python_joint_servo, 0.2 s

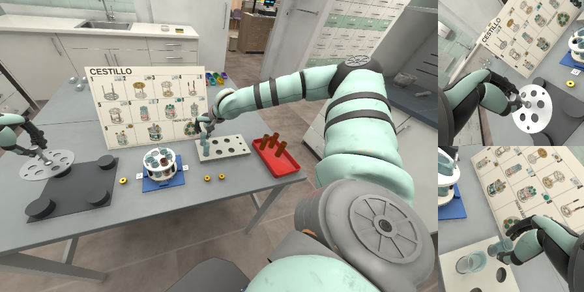R joints 105 87 -113 112 76 -40 65, 530 -314 80, 0 0 -100, 99 16 0, 35, tips 13 16 104, 20 63 106, 5 63 105. L joints 117 64 -99 100 106 -53 49, 571 118 202, 0 0 -100, -87 50 0, 10, tips 14 -26 104, 20 -50 106, 5 -49 105. Torso joints 221. Base. Camera 142 -53 495, 52 -47 -71, -60 -79 9
right.servo_j([1.835, 1.515, -1.965, 1.963, 1.323, -0.693, 1.131])
right.gripper.move(0.035)
right.move_thumb(0.013, 0.016, 0.104)
right.move_index(0.020, 0.063, 0.106)
right.move_middle(0.005, 0.063, 0.105)
left.servo_j([2.036, 1.111, -1.728, 1.748, 1.847, -0.928, 0.862])
left.gripper.move(0.010)
left.move_thumb(0.014, -0.026, 0.104)
left.move_index(0.020, -0.050, 0.106)
left.move_middle(0.005, -0.049, 0.105)
torso.move(0.221)
base.move(0.000, 0.000, 0.000)

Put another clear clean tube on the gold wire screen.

right.servo_j([1.835, 1.517, -1.966, 1.963, 1.326, -0.692, 1.126])
right.gripper.move(0.026)
right.move_thumb(0.013, 0.021, 0.104)
right.move_index(0.020, 0.057, 0.106)
right.move_middle(0.005, 0.059, 0.105)
left.servo_j([2.037, 1.112, -1.728, 1.749, 1.848, -0.930, 0.862])
left.gripper.move(0.000)
left.move_thumb(0.014, -0.036, 0.100)
left.move_index(0.019, -0.044, 0.104)
left.move_middle(0.005, -0.045, 0.103)
